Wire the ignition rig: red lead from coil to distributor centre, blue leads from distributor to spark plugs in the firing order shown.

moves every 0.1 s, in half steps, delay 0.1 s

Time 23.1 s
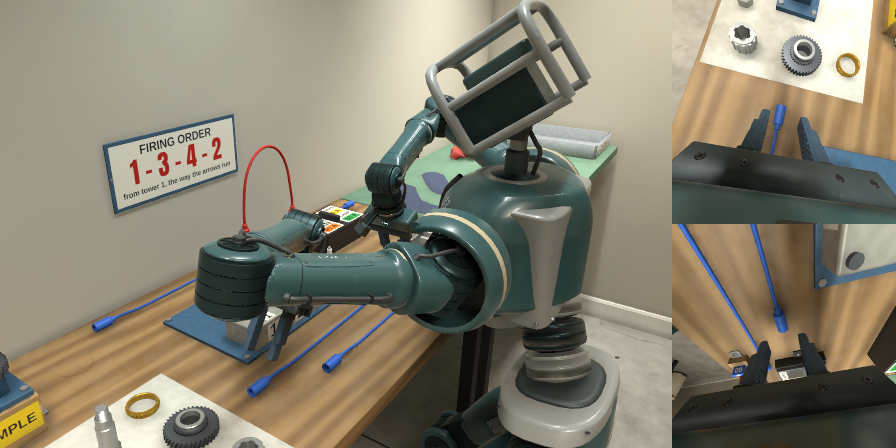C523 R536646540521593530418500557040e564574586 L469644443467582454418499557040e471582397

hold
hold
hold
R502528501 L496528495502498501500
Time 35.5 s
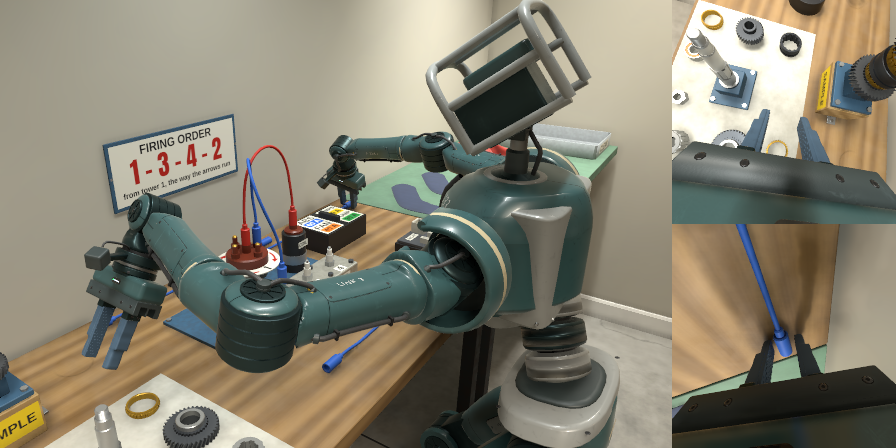C523 R511659658510592539420484558030e564598592 L416626415466582453418500558040e480588382

R499506502
hold
hold
hold
R494468490493502508500
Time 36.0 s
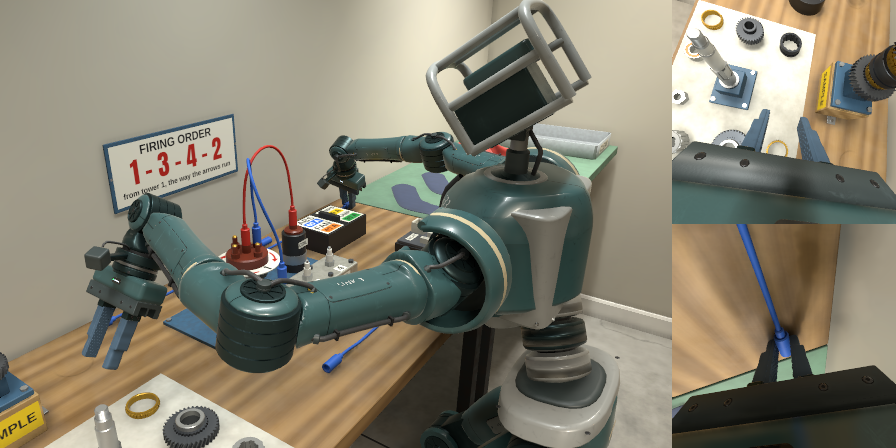C523 R511660658510592539420484558017e564598592 L416626415466582453418500558040e480588382

R488428480487506516500
R487398470481510522500
R486392463478512524500
R485394460475512525500
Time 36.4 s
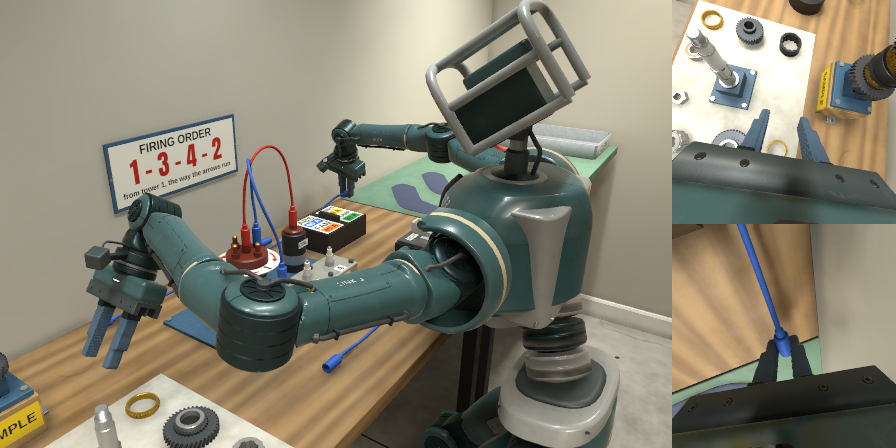C523 R509647655502595531424481562017e569591593 L416626415466582453418500558040e480588382

R486396458475512525500
R486398458474514527500
R486402458474514527500
R486404458474512527500
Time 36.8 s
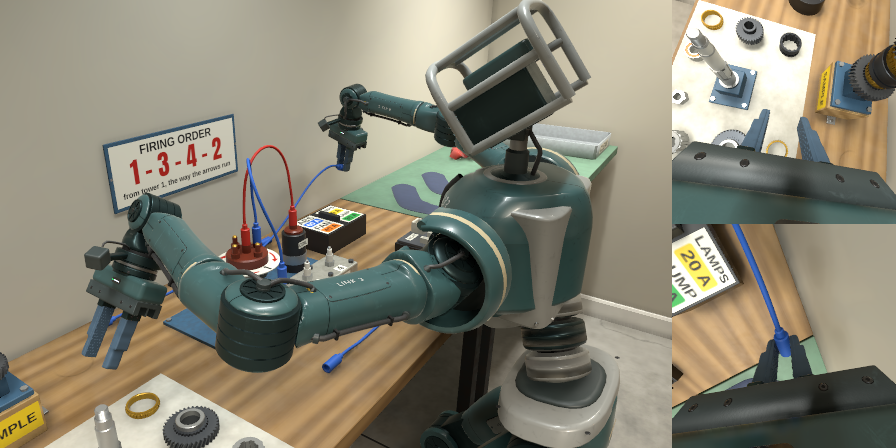C523 R506624646485598514435480573017e573582594 L416626415466582453418500558040e480588382

R485406456474512527500e514460496
R486406454474514527500e517464498
R486404454475514525500
R489404453475512525500
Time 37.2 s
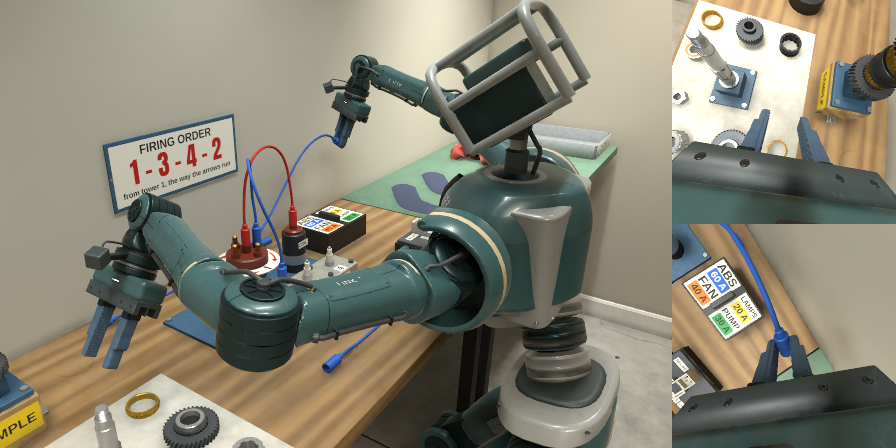C523 R503603636466594497447483583017e577574593 L416626415466582453418500558040e480588382

R490400451474512527500
R493396451476512528500
R494394449476512528500
R497394446475512525500
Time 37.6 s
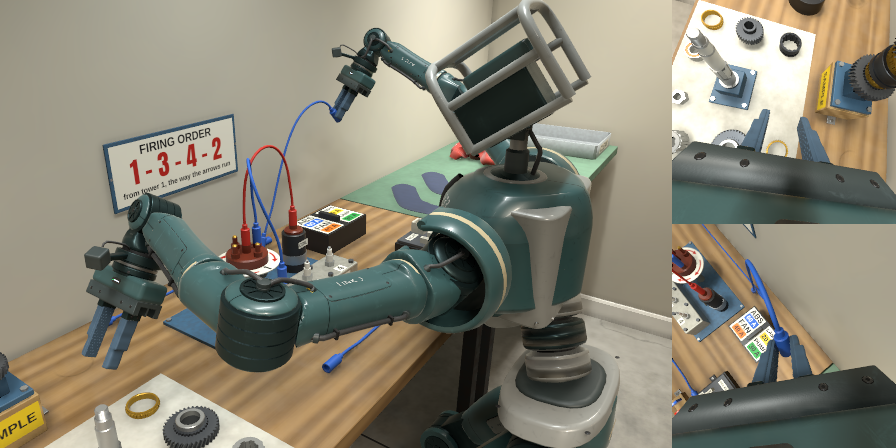C523 R500581626448584485458490590017e581569592 L416626415466582453418500558040e480588382

R505396446479512523500
R514402441483508518500
R523408437489504512500
R535420430
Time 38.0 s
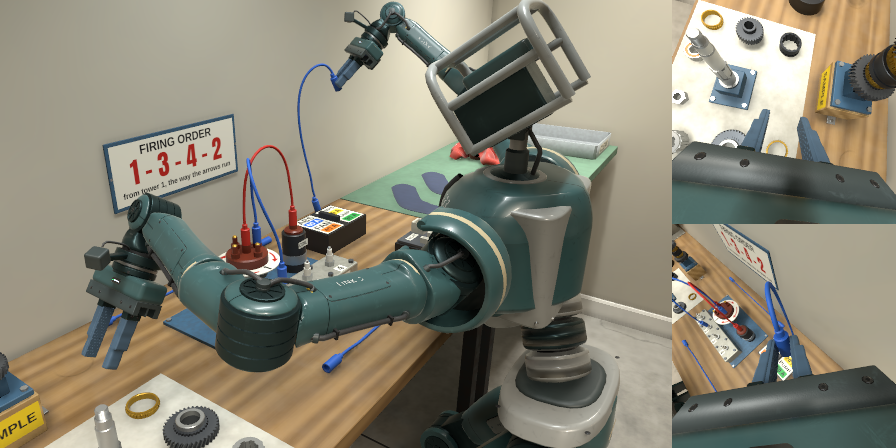C523 R501559614433571478467498594017e588564592 L416626415466582453418500558040e480588382

R548432424499498502500e545472493
R564448421500492500500
R569464419500488500500
R571478416500482500500
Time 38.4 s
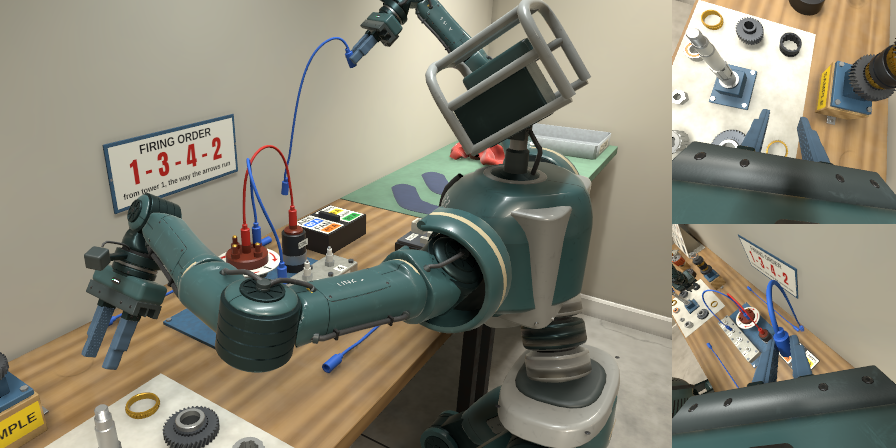C523 R511543598432569476465499594017e597559591 L416626415466582453418500558040e480588382

R572488409498478499500
R568496405498476499500
R561502401501474498500e538508502
R551506393501472498500
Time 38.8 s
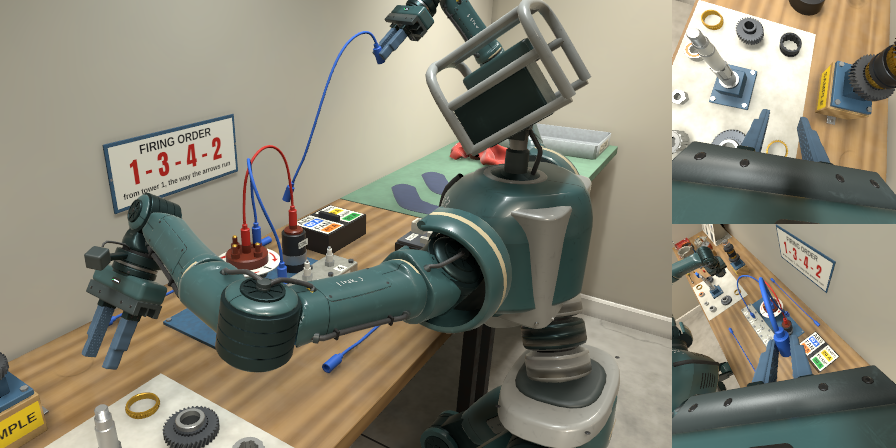C523 R526540578436568466453499588017e607561592 L416626415466582453418500558040e480588382

R540510389498472499500
R523512387498470499500
R506512385500470500500
R488512384500470500500e469480490
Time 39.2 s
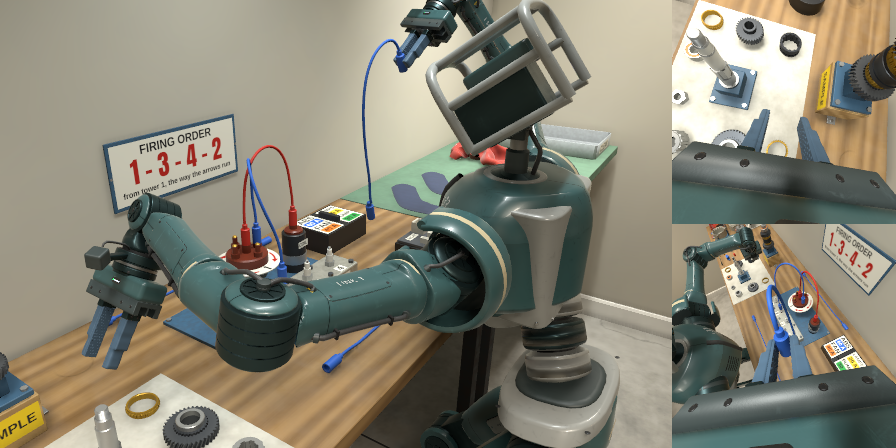C523 R535541555444569454436499577017e611562592 L416626415466582453418500558040e480588382

R477512387498472499500
R468510392498476499500
R457510395500478500500
R451508398500480500500
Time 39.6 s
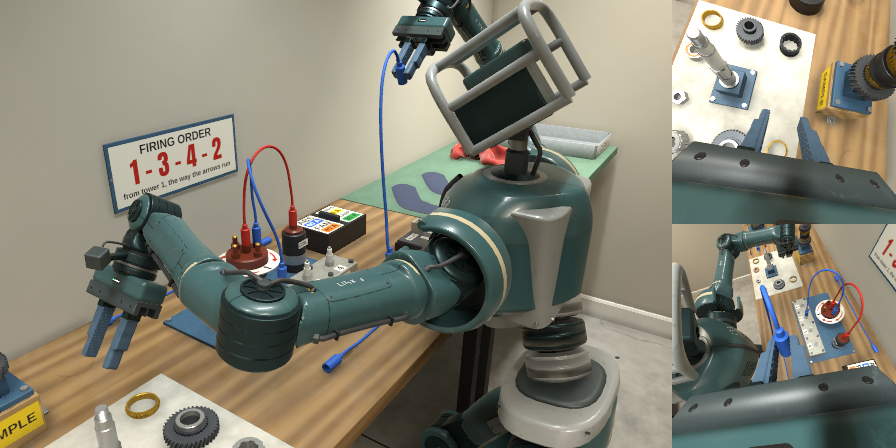C523 R531544530455569443421500562017e602557589 L416626415466582453418500558040e480588382

R447508401497484501500e434468466
R443508403497488501500
R442508405499492502500
R437508407
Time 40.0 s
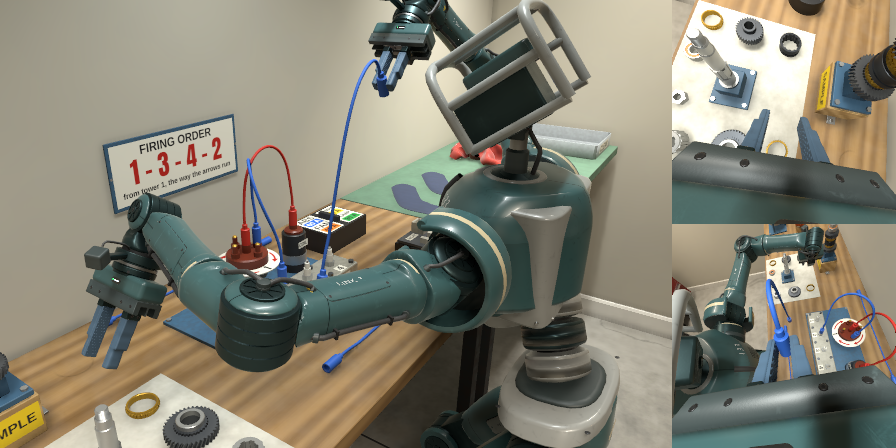C523 R520546508463569438414500551017e587550582 L416626415466581453418500558040e480588382

R434508407
R433506409e440474434
R432506411e442476427
R435506415e443484426
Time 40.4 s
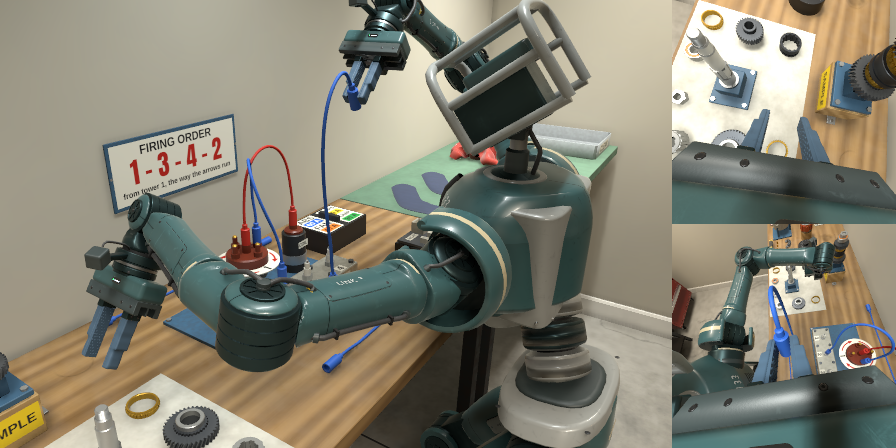C523 R506547487464569438413500550017e572544569 L416626415466581453418500558040e480588382

R437504418e445490425
R446504432e455496432
R458504448
R477500471
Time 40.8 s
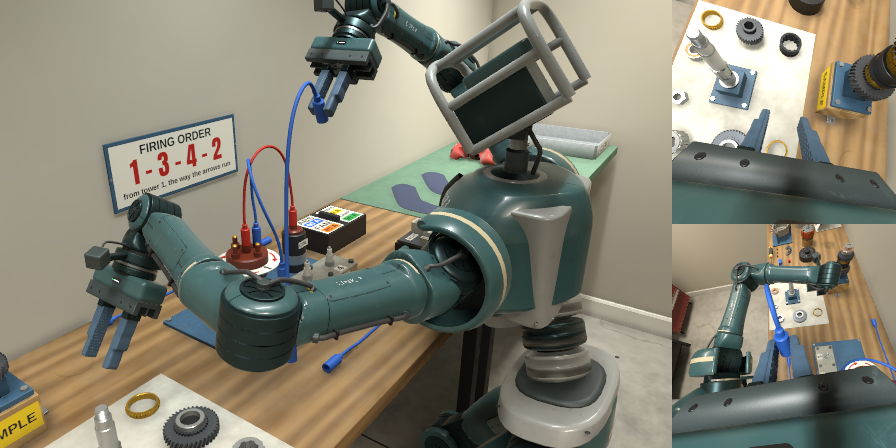C523 R492549470464569438413500550017e560542552 L416626415466582453418500558040e480588382

hold
hold
R502500501
hold
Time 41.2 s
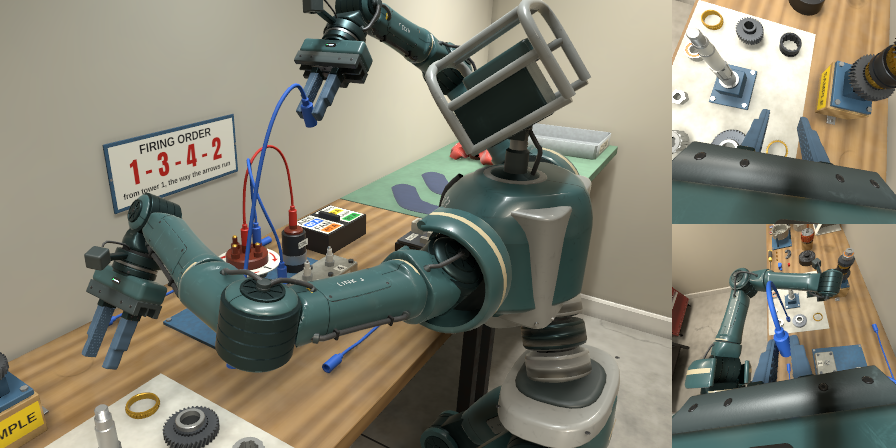C523 R489549466463569438414499550017e558542548 L416626415466582453418500558040e480588382

hold
R503526504501500498500
R503554506505500496500
R508572515515502490500
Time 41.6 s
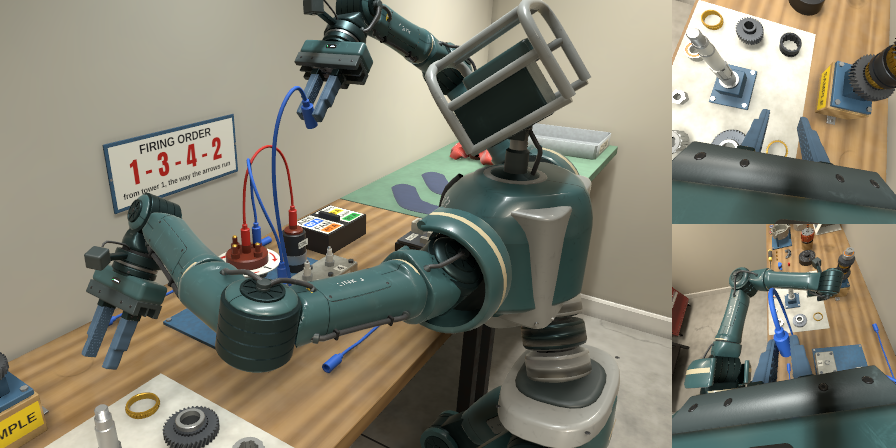C523 R490551466463569438414499550017e558542549 L416626415466582453418500558040e480588382

R514580524525502484500 L502500501
R522582530531502480500 L516500509
R527582538531502480500 L533500518
R533580548531504480500e510492503 L548500528
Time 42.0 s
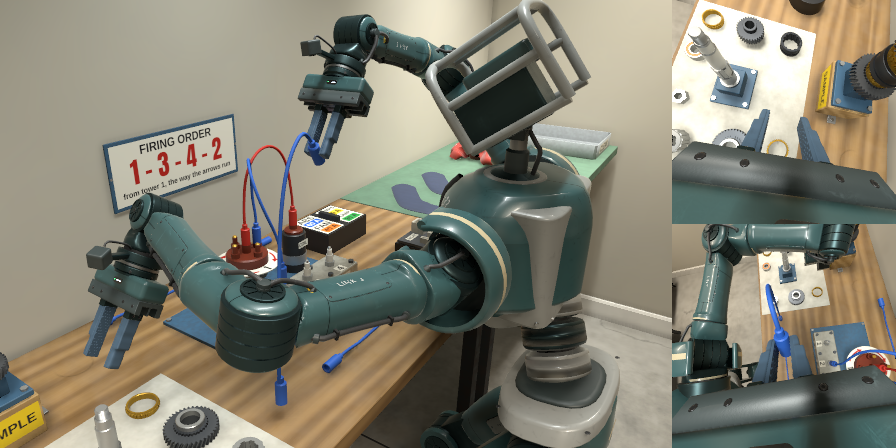C523 R493568471471582450414500551017e558543551 L418626416466582453418500558040e480588382

R538576555531504480500e513492505 L559502534
R543570560532502479500e513494509 L569502540
R547566564532502479500 L575502543
R551564569531502480500 L578504545
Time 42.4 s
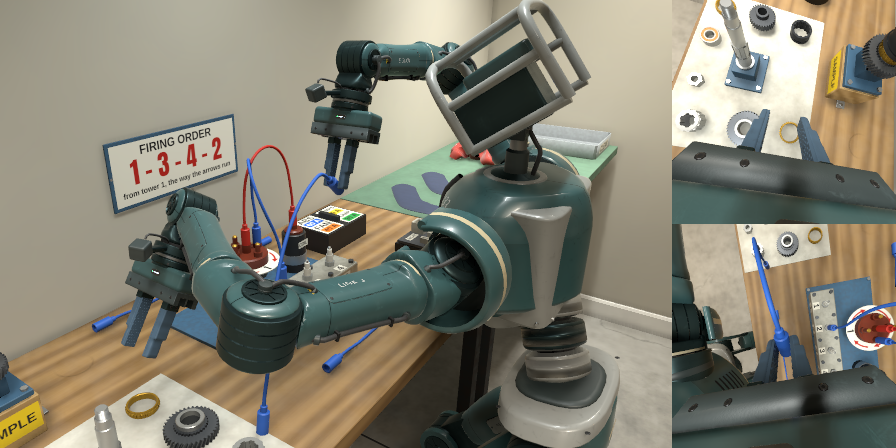C523 R501585482483594472415501553017e560542553 L430627423466581453418499558040e480588382

R555560575531502480500 L580506546e491478516
R557556579531504480500 L580506546e490466522
R561552581531504480500 L578506545501500498500e488462530
R563548582531502480500 L580508546e484466537
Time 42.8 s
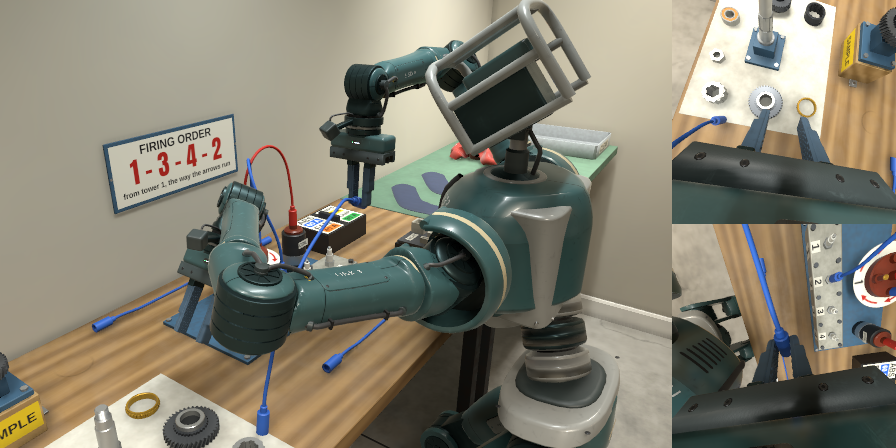C523 R513598498497600495417501555017e564542557 L447627433466581453418499558040e478584385

R563542584529502480500 L580510546e481468547
R562538586529502480500 L580514546499500497500e481458556
R564536587528502481500 L580516546e484448567
R563532584525502484500 L578520545e485454574
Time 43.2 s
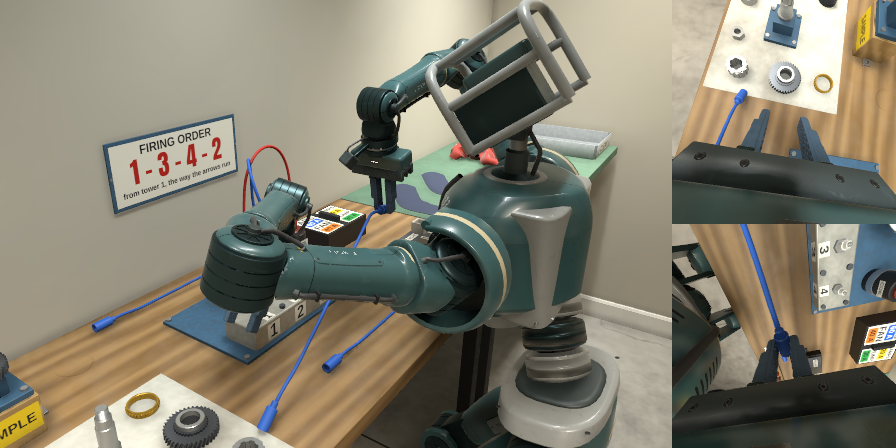C523 R526608516512598517418500557017e569541562 L464629443466581453419499558040e474575395

R563530584520502488500e543502535 L576524544
R560526578e553508545 L568530539
R555524571e560514553 L557536533
R544518558e553518545 L539538524
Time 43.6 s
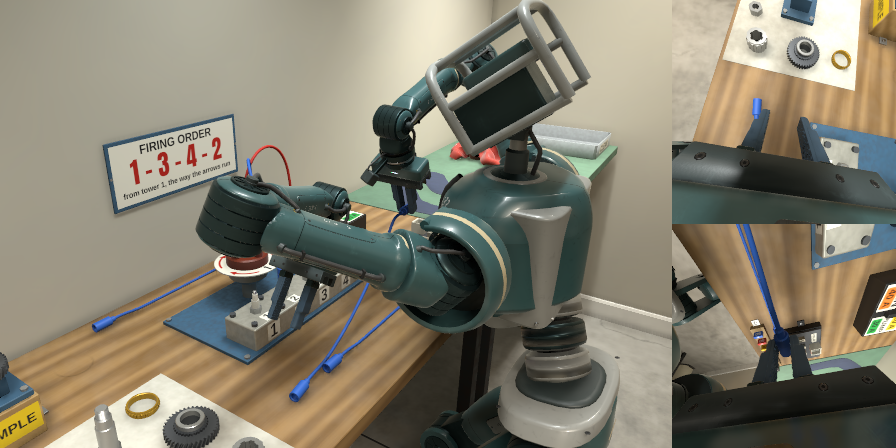C523 R540615534520593530418499557017e578542570 L480634452466581453419499558040e471567412

R533512543 L522536514
R517506523 L509522505
R505502507
R500500500501500498500 L500500500
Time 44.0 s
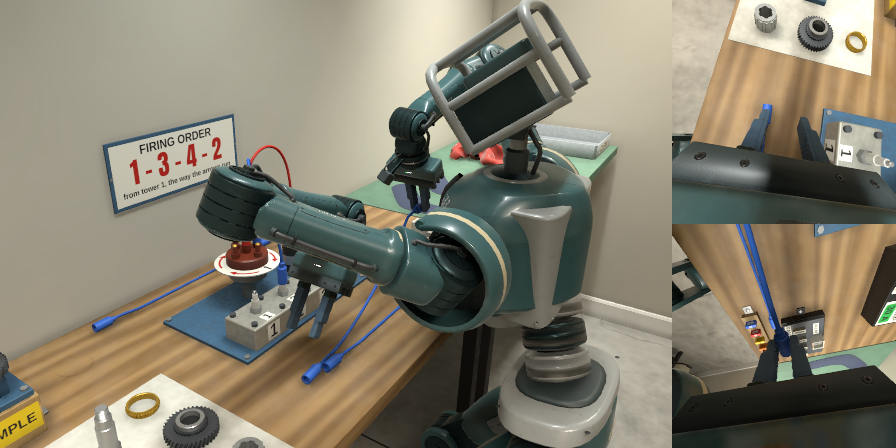C523 R548618544520593530418500557017e588546578 L486641455466581453419500558040e468568422

hold
L499500502
L507508492500494500500
L522524471501486498500
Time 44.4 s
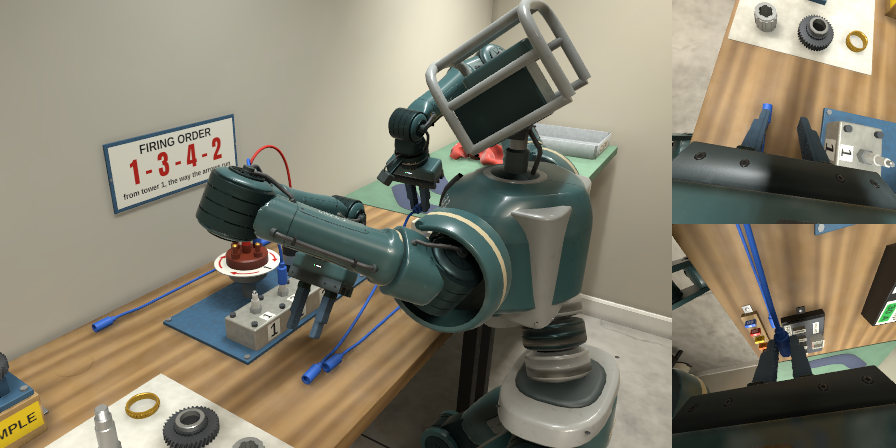C523 R548618544521593530418500557017e587546578 L486641455466582453419500558040e468568422

L527540462501484498500
L513554473500490500500
L499558486
L496556491
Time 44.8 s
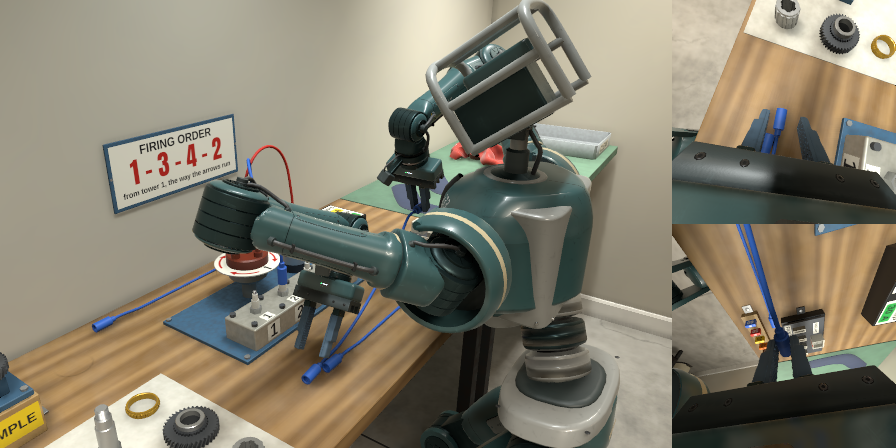C523 R548618544521593530418500557017e587546578 L489649449471582451414500550040e466573421

L498544495
L498524499
L499510502
hold
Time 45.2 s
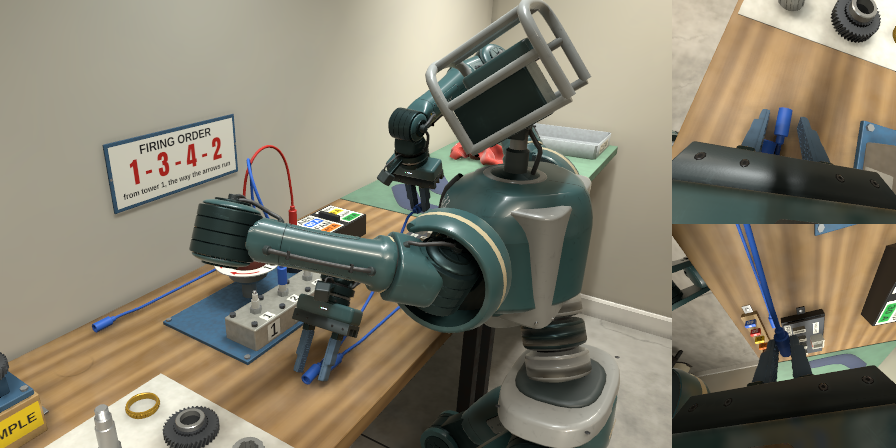C523 R548618544521593530418500557017e587546578 L489658448471582450414500550040e464579423

hold
L500500500501500498460
L500502500
hold
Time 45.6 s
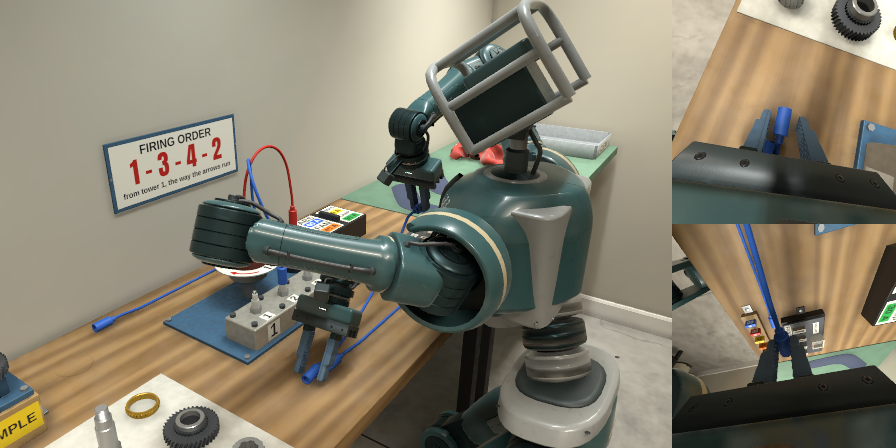C523 R548618544521593530418500557017e587546578 L489658448471582451414500550032e464579423

hold
hold
hold
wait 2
R494482503494504511500 L493484501509498496500
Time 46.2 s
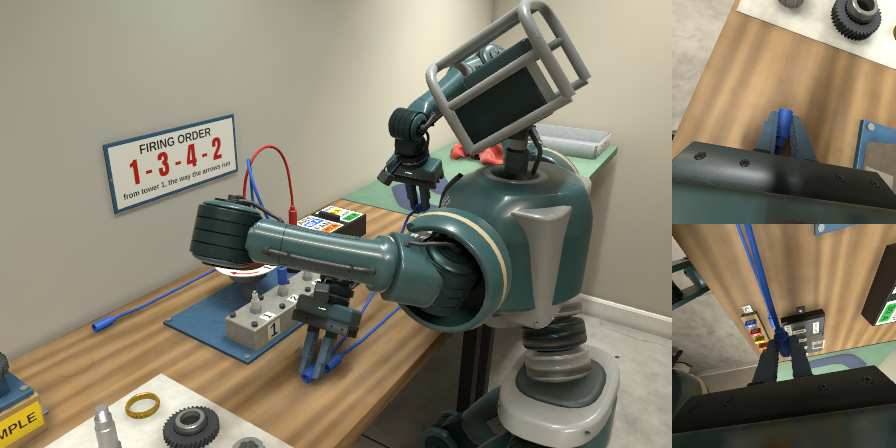C523 R548618544521593530418500557017e587546578 L489658448471582451414500550018e464579423

R484464505487508520500 L484468505520494493500
R474460506482510524500 L472462510527492492500
R460466510481512526500 L462468516530492491500
R451472510480512528500 L454474518533492490500e535514403
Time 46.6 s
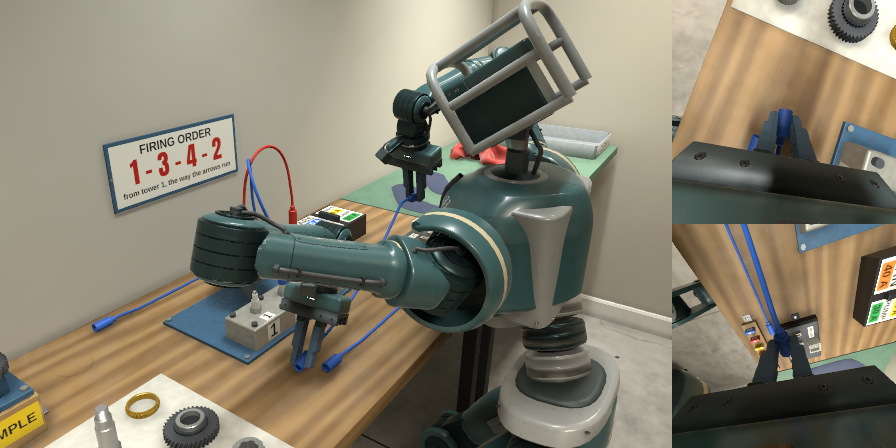C523 R543611545509598519422495563017e595547582 L484652450478590463411497546018e468578408

R451478506481512531500 L454476518533494490500
R452482501481512531500e526516514 L458478518533494490500
R452484497479512530500e523514512 L463480518533492490500
R455486491479510530500 L466480516533492490500
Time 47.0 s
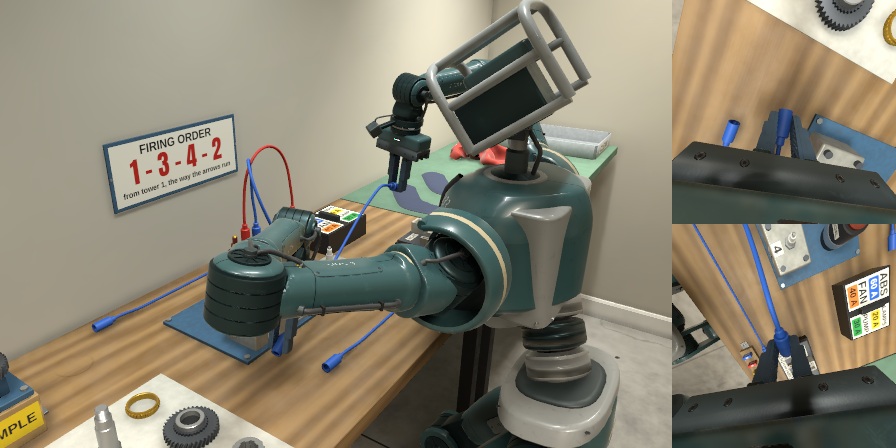C523 R533606547488599505431488571017e601551586 L475648454487598486409493540018e475583390

R457486488479512530500 L469478515533492489500
R456488485479512530500 L477476513533492489500
R452488483479512530500 L484472509533492490500
R450488482479512530500 L494470506533492490500
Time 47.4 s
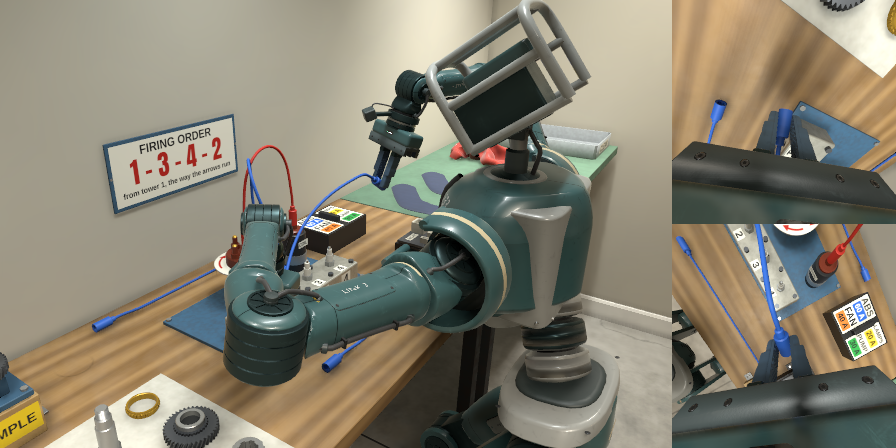C523 R523604544466594492440486579017e604555588 L469643457495599510406492533018e482590379

R446488482479512530500 L503470504533494490500
R441490479481512531500 L508468502533492490500
R435492476481512531500e487500500 L513466505533492489500
R431494472479512530500e475494496 L518462512532494488500
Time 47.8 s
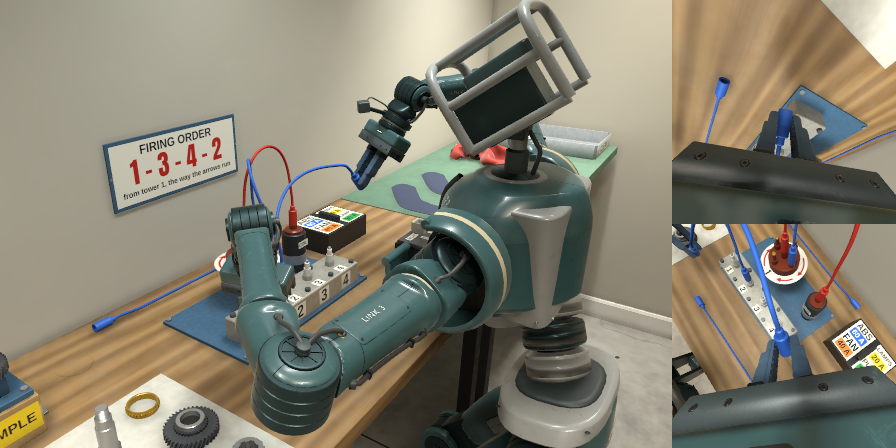C523 R510601540445582483451486586017e603558590 L470636458500594535403491525018e490599370

R425496466479512530500e465490493 L520460518531492489500
R421500462479512530500e453486486 L518458526533492490500
R419502456481512531500 L514460533533492489500
R418506453482512529500 L505460541533494489500
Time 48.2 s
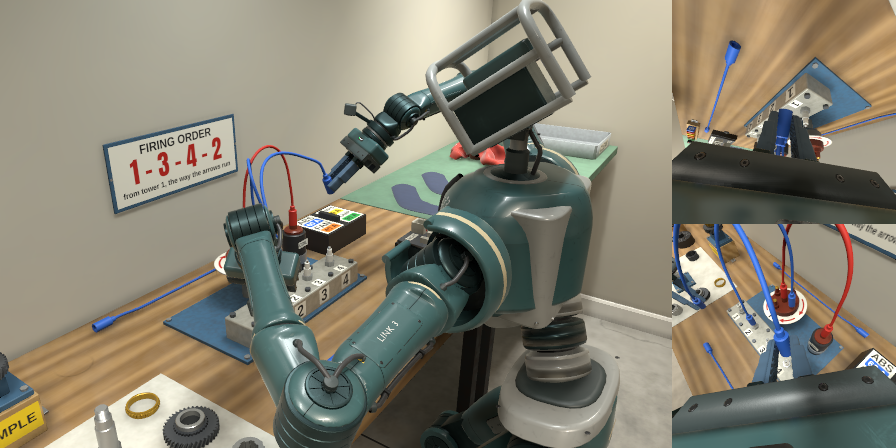C523 R494601532427565477462490592017e596556588 L474627463505582556402494518018e497605366

R418510451480510528500 L496462550533494490500
R414516449479510530500 L484470559531492489500
R413522451479512530500 L472476564531492489500
R412530466485510524500 L455492558523494492500
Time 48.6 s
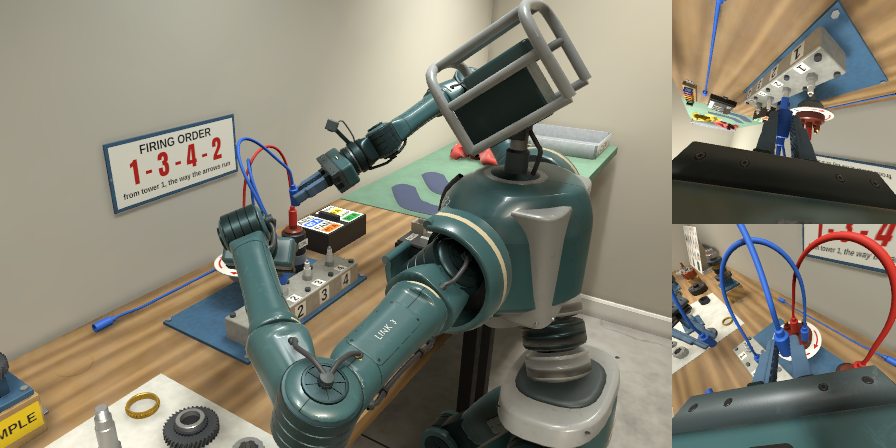C523 R476604521414545475471497596017e578559585 L472620474507566575401499511018e496604366

R416540482493506512500e420572488 L444512545513498498500
R435548494497502505500e444552486 L452528531
R457548499 L466536516
R480532503 L484526505
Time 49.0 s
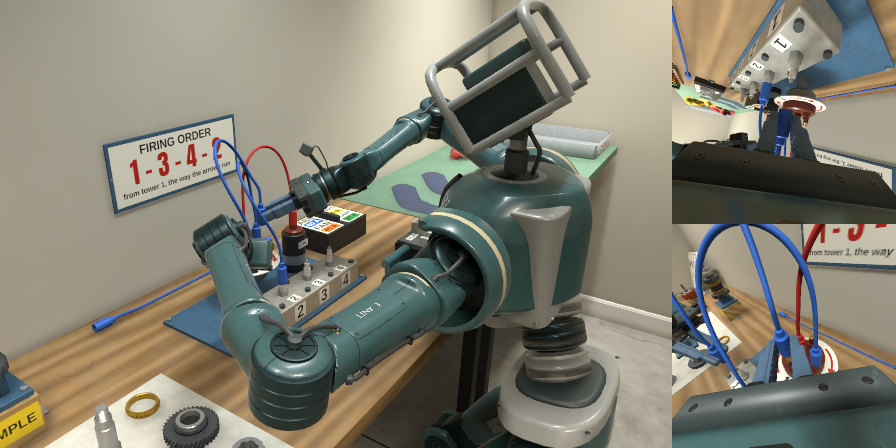C523 R461613517410537476474500597017e560575584 L462623483508559580400500510018e489598371

hold
hold
L501500498
hold
R499504497 L503506499501500498500
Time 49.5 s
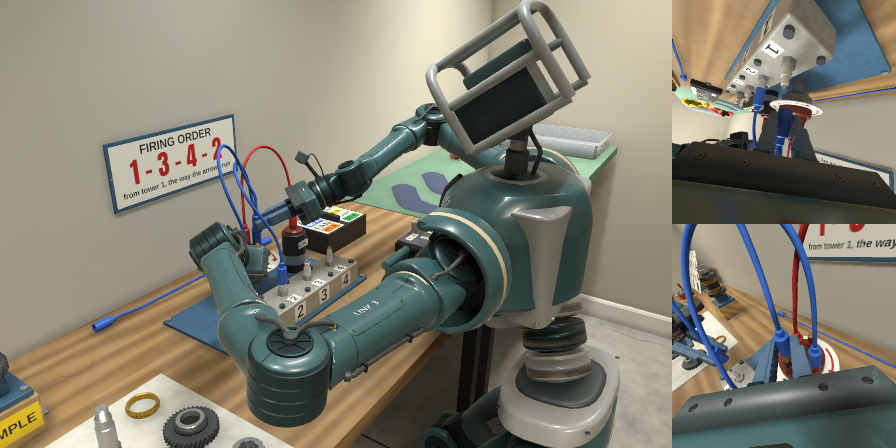C523 R459616517410536476474500597017e558579584 L461625483507560580400500510018e488598372

R499514493 L512520499
R499522490499502502500 L514532499
R499526493 L509532500
R501526498 L503528499
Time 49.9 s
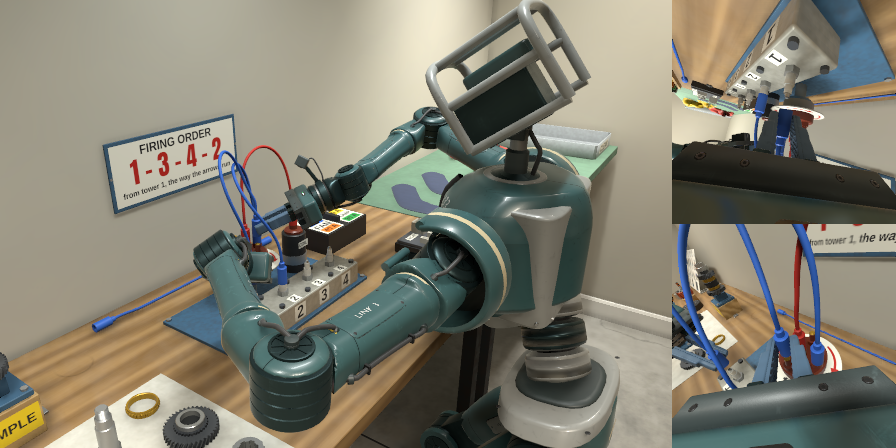C523 R459618516410536477475500597017e557582584 L462629483508559580400500509018e489599371

R500530500e496520503 L500530500
R500534500 L500534500
R500534500500500496500 L500536500497500501500
R499538502501500494500 L500540500494500499500
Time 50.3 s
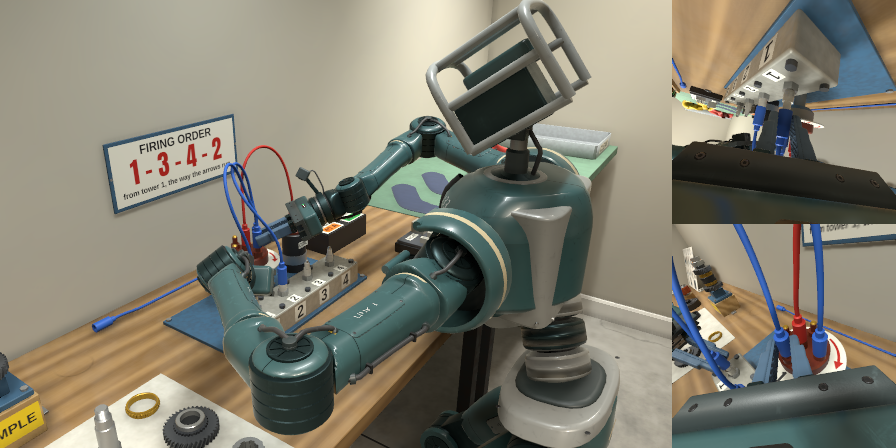C523 R459624515409535477475499597017e555587584 L463635483508558581400500510018e490599371

R499548502501500489500 L500546500491500500500
R497552501 L500550500489500499500
R497552501500500487500 L500546500
hold
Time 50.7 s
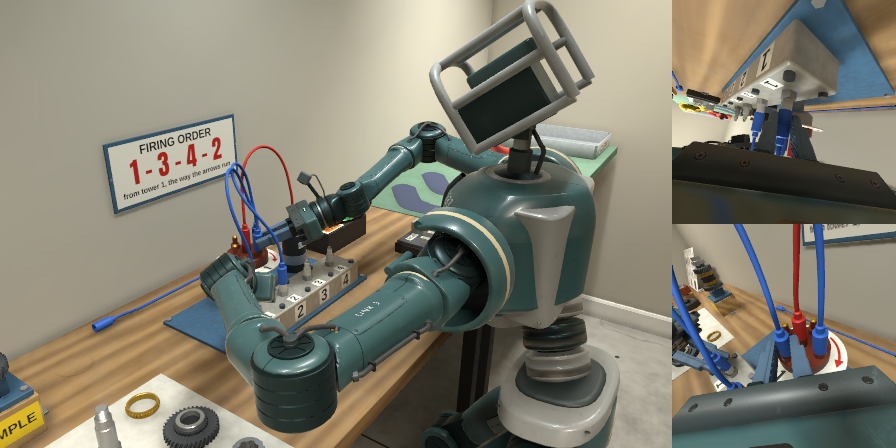C523 R459626515409534477475499597017e555591584 L463637483506558581400499509018e489599371

hold
hold
R499532502499500488500e495486493 L500532500490502497500
R499518502500500491500e501482498 L500518500493502496500
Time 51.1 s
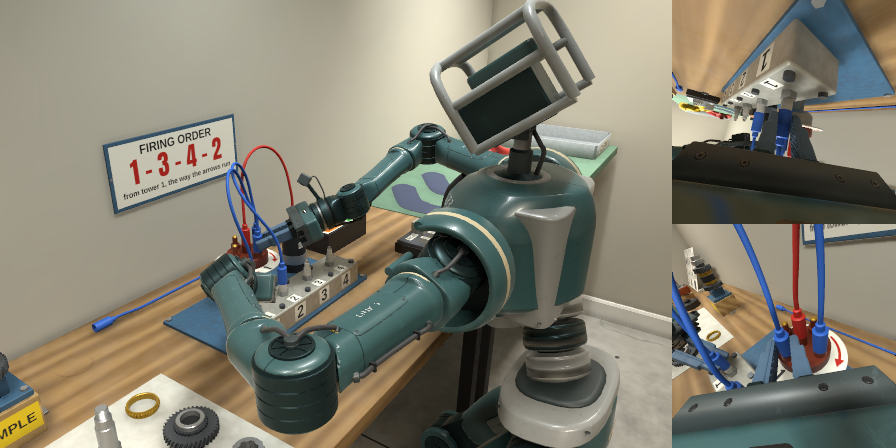C523 R459626515409534477475499597017e555591584 L463637483506558581400499509018e489599371

R499506502499500493500 L500508500497502496500
R499496502500500496500 L500498500
R499494502 L500496500
L500496500500500500500
